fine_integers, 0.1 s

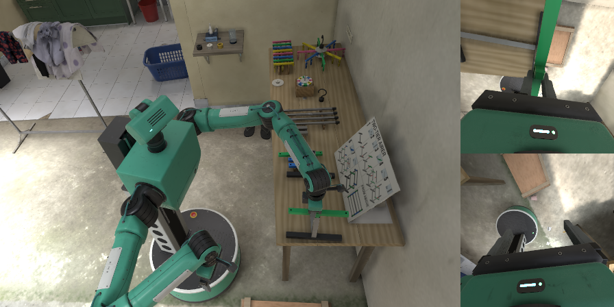R 404 -360 255, 0 0 -100, 0 -100 0, 110. L 693 -19 227, 0 0 -100, 19 -98 0, 19. Base. Camera 706 -694 1340, -29 60 -75, 94 31 -11
40450,-36012,25502,-31402,8,32,11000,69260,-1943,22731,31255,2956,68,1909,0,0,0

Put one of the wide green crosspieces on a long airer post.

40451,-36007,25505,-31409,6,32,11000,69227,-1924,21833,31258,2957,73,0,0,-8,-3
